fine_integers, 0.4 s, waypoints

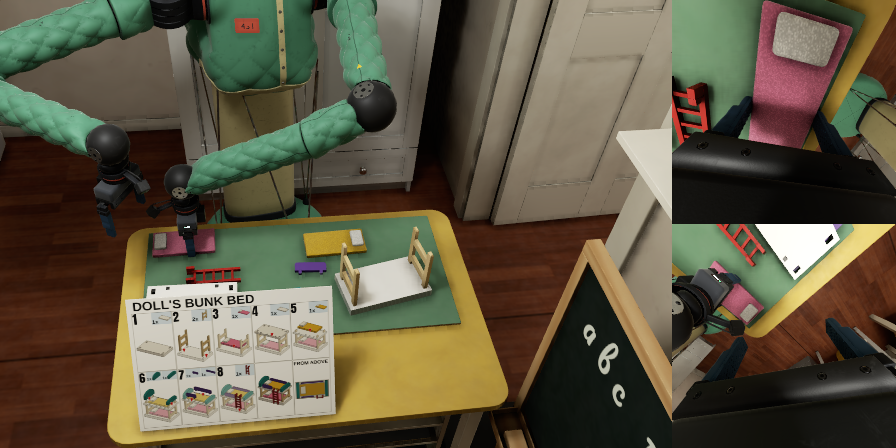R 630 -425 231, 0 0 -100, 81 -59 0, 110. L 545 -287 25, 0 0 -100, -99 11 0, 83. Base. Camera 1832 -283 1360, -67 21 -71, 26 97 4
62988,-42451,23136,-28013,-14209,-10,11000,54456,-28702,2457,20957,-23390,37,8308,0,0,0

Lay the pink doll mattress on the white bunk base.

63041,-42403,23129,-28014,-14198,-33,11000,56487,-25005,8802,21094,-23336,-69,7200,4,2,6
